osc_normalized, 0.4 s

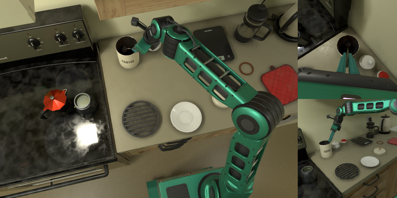R 950 175 156, 34 32 -89, 70 -71 1, 10. Camera 415 236 1023, 31 -7 -95, -22 -98 0

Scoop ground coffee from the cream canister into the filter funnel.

[-0.115, -0.114, 0.003, 0.324, -0.320, 0.002, 1.00]
